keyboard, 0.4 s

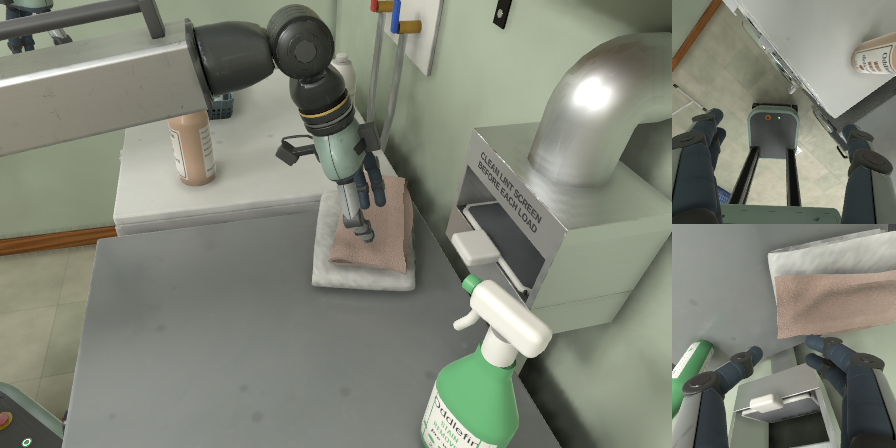R 62 405 495, 37 93 2, 14 -8 99, 47, tips 0 -32 145, 12 31 146, -12 31 147. L -475 345 806, 0 100 0, 86 0 -51, 126, tips 0 75 145, 12 -74 147, -12 -74 147. Camera 563, 3 65 76, 100 -5 0

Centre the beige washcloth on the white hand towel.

R> a13 r19 w25 q1 j1 z3 thumb 0 -1 0 index 0 1 0 middle 0 1 0
